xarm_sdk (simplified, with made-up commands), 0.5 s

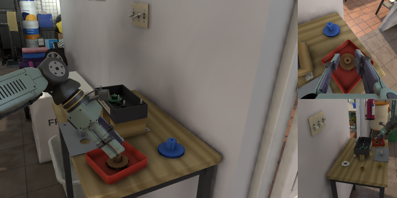R 587 -355 848, 46 -45 -77, -70 -71 -1, 43. Camera 263 -825 1214, 63 67 -38, 74 -67 3
arm.set_servo_cartesian([586.6, -355.2, 848.0, -179.5, -39.9, -44.9])
arm.set_gripper_position(305)

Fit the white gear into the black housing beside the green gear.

arm.set_servo_cartesian([636.4, -302.5, 933.8, -179.7, -40.0, -39.5])
